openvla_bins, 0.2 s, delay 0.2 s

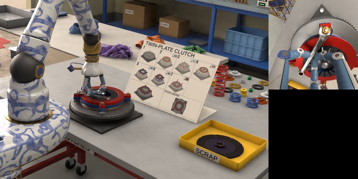R -179 23 1820, -2 95 30, 51 -25 83, 8, tips 0 -16 132, 6 8 133, -7 8 133. Base. Camera 822, 6 -93 -37

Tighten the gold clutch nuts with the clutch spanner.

128 129 130 132 122 128 0 128 128 128 128 128 128 128 128 128 128 128 128
